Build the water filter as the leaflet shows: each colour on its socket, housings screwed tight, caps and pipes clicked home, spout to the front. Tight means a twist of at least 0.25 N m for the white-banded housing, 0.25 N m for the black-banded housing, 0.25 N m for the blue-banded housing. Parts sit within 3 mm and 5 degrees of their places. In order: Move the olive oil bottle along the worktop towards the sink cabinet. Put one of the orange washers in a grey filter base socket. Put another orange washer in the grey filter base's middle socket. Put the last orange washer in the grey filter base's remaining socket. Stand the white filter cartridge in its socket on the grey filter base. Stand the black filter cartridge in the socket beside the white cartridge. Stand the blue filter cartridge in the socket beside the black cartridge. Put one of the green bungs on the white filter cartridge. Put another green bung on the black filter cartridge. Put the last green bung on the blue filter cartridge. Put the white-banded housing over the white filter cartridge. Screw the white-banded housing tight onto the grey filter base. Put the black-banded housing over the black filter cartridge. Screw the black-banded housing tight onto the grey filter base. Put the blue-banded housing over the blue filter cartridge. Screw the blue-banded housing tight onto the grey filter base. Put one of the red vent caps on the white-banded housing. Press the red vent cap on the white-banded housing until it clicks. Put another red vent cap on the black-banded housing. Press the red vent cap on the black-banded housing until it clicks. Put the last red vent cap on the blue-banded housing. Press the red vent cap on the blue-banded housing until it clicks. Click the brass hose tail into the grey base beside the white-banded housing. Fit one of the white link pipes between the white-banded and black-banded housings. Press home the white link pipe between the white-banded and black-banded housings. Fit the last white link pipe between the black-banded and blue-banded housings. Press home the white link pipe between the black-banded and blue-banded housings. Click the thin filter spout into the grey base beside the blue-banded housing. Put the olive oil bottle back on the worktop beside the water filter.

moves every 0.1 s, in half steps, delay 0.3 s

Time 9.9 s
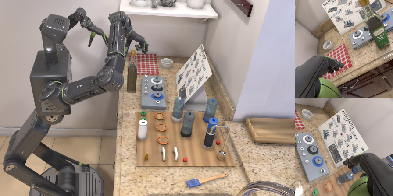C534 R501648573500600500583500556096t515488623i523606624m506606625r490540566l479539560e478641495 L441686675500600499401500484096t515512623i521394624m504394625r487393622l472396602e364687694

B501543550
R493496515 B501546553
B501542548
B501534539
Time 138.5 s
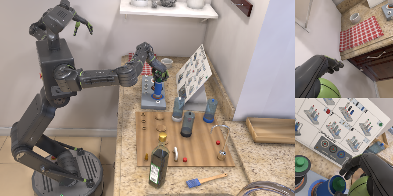C534 R540708615500600503600500490030t514525624i523571625m506570625r490540565l479539559e494663542 L409686719501600499408500462096t515512623i521394624m504394625r487393622l472396602e329687720

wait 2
R498492496
R498472496
R500454498
R500448498
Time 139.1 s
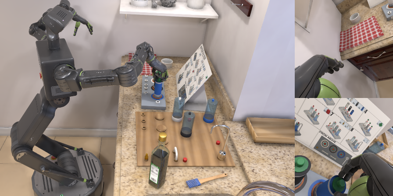C534 R539707615500600503600500490029t515525625i523568625m506569626r490540566l478539560e494663542 L409686719501600499408500462096t515512623i521394624m504394625r487393622l472396602e329687720

R500454498
R500474498
R498490498
hold
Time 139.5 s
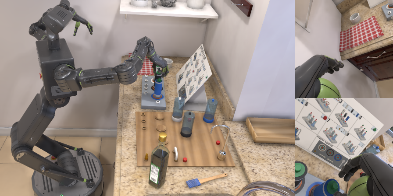C534 R540697615500600503599500490029t515525625i523568625m506569626r490540566l478539560e493660543 L409686719501600499408500462096t515512623i521394624m504394625r487393622l472396602e329687720

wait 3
R498498494
R497498492
hold
hold
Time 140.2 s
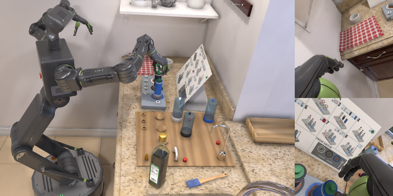C534 R539696615500600503600500490029t515525625i523568625m506569626r490540566l478539560e493659543 L409686719501600499408500462096t515512623i521394624m504394625r487393622l472396602e329687720

hold
B504499504
B516498515
B530496529
B540495539
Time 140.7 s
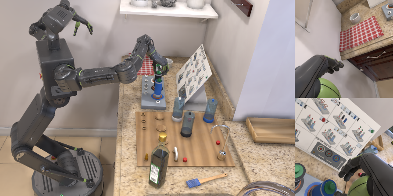C534 R539696615500600503600500490029t515525625i523568625m506569626r490540566l478539560e493659543 L409686719501600499408500461096t515512623i521394624m504394625r487393622l472396602e329687720

L516502504 B544495542
R508504502500502502500 B542495540
R496496498 B534496533
B520497521
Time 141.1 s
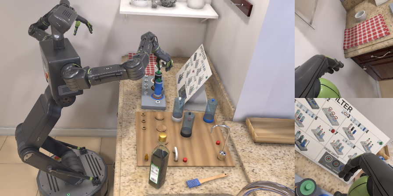C534 R550696633500600503600500500029t515525625i523568625m506569626r490540566l478539560e514659559 L410686724501600499412500453096t515512623i521394624m504394625r487393622l472396602e332687718

hold
hold
hold
hold
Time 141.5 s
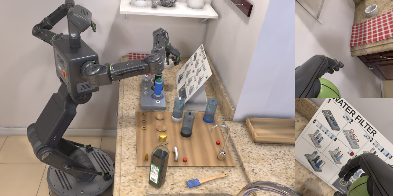C534 R561697651498600503600501507029t515525625i523568625m506569626r490540566l478539560e526659570 L414686730500600499416500446096t515512623i521394624m504394625r487393622l472396602e333687716

hold
hold
hold
hold
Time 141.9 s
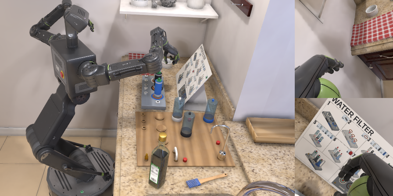C534 R558696649499600503600501507029t515525625i523568625m506569626r490540566l478539560e526659570 L411686729501600500416501446096t515512623i521394624m504394625r487393622l472396602e333687716

hold
R500490478500490500500t500491500i500509501m500509500
R505488458500478500500t500479500i500521501m500521500 L500498498
R508488430500464500500t500475500i500525500m500524500
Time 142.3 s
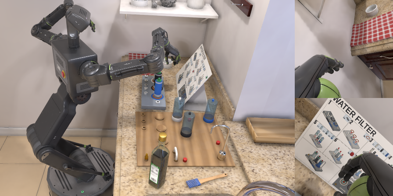C534 R559697650499600503600501507029t515525625i523568625m506569626r490540566l478539560e526659570 L412686729501600499416500446096t515512623i521394624m504394625r487393622l472396602e333687716

R508492406500452500500
R508496386500444500500
R507500380500438500500
R509500378500436500500
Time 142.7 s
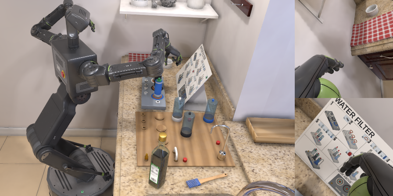C534 R561694639499600502596501527072t515503625i523591626m507591626r490540566l478539560e525663552 L412686730501600499416500446096t515512623i521394624m504394625r487393622l472396602e334687716

R511502382500438498500e450530400
R511506382500438498500
R509508382498436500500
R509512380498436500500
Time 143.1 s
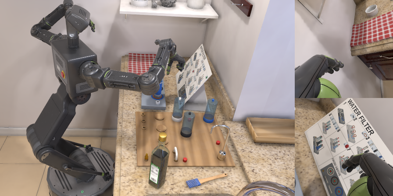C534 R563695613499600502574500567082t515498625i523595625m507594626r490540566l478539560e516671526 L412686729501600499416500446096t515512623i521394624m504394625r487393622l472396602e333687716

R511514384500438498500
R510516392500442498500
R508518406500448500500
R505520434498460500500
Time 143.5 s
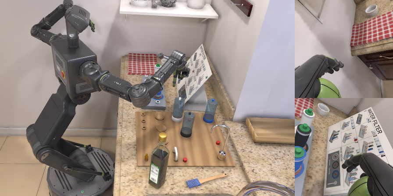C534 R565697587500600501535499594082t515498625i523595625m507594626r490540566l478539560e508676515 L412686729501600499416500446096t515512623i521394624m504394625r487393622l472396602e334687716

R502520460498472500500
R500512482498486500500
hold
R500498500
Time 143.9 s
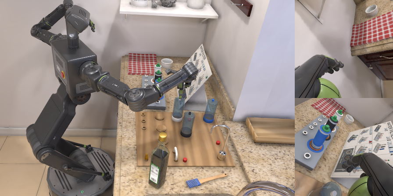C534 R567701569500600502501498600082t515498625i523595625m507594626r490540566l478539560e507678514 L412686729501600499416500446096t515512623i521394624m504394625r487393622l472396602e334687716

R500498500500500500500
hold
hold
R500498502
hold
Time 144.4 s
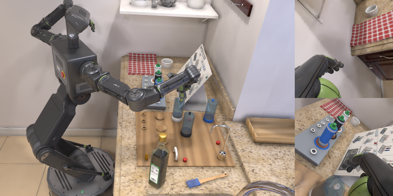C534 R567703567500600502497498600082t515498625i523595625m507594626r490540566l478539560e507678514 L412686729501600499416500446096t515512623i521394624m504394625r487393622l472396602e334687716

R500498504
R499498506
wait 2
R500502500i500499500m500499500
R500516500t500503500i500495500m500496500
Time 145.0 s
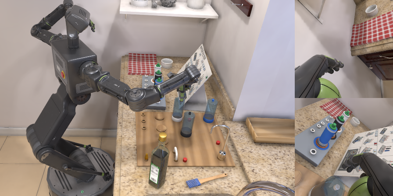C534 R567703568500600501498499600082t515498625i523595625m507594626r490540566l478539560e507678514 L412686729501600499416500446096t515512623i521394624m504394625r487393622l472396602e334687716

R500532500
R500540500498498500500t500503500i500495500m500495500
R500544500t500503500i500495500m500495500
R500540500t500503500i500495500m500495500
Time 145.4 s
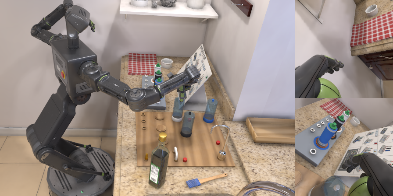C534 R567705568500600501498499600077t515500625i523592625m506592626r490540566l478539560e507679513 L412686729501600499416500446096t515512623i521394624m504394625r487393622l472396602e334687716

R500532500t500503500i500495500m500495500
R500516502t500503500i500495500m500495500
Rt500503500i500495500m500495500
Rt500503500i500495500m500495500
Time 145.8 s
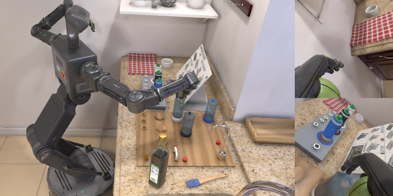C534 R567714568500600500497500600068t515504625i523586625m506586626r490540566l478539560e506680512 L412686729501600499416500446096t515512623i521394624m504394625r487393622l472396602e334687716

Rt500503500i500495500m500494500
Rt500503500i500495500m500494500
Rt500504500i500495500m500494500
Rt500499500i500498500m500500499
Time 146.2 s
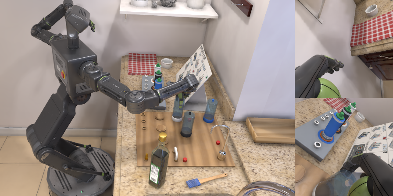C534 R567716568500600501497499600058t515507625i523580625m506580626r490540566l478539560e506680512 L412686729501600499416500446096t515512623i521394624m504394625r487393622l472396602e334687716

Rt500513499i500495499m500494498r500500499l500500499
Rt501527496i499489498m500488496r500500497l501500497
Rt502538492i499484496m499482494
R498494500t502536493i498483497r500500497l501501497
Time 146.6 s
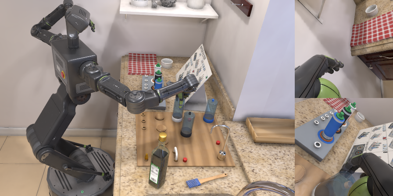C534 R567716568500600501497499600054t515507625i523576625m506577625r490540566l478539560e506680512 L412686729501600499416500446096t515512623i521394624m504394625r487393622l472396602e334687716

R500476502t503537492i498480496m499479494r500500497l501501497
R501452508500498498500
R501428526500496500500t503538491r500500497l500500498e521478524
R503414547500494500500e528470535
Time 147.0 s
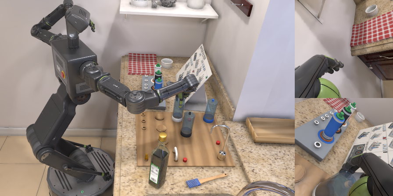C534 R567714568500600501497499600051t515510625i524575625m505576625r490540562l479540556e506680513 L412686729501600499416500446096t515512623i521394624m504394625r487393622l472396602e334687716

R503412569500494500500m500481494r500501497l500500498
R501420585500494500500
R498428596500492500500
R495436602500492500500t502538491r500501498l500501499
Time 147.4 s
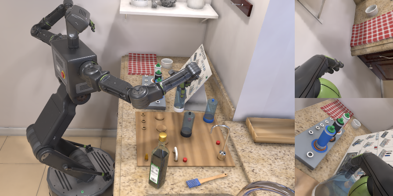C534 R568697578500600501493499600051t516510625i524575626m505575626r490540559l479540553e512675520 L412686729501600500416500446096t515512623i521394624m504394625r487393622l472396602e334687716

R489446605500494500500
R482450607500494500500
R478458606500492500500r499501499l500501499e520466571
R474462608500492500500e516466572
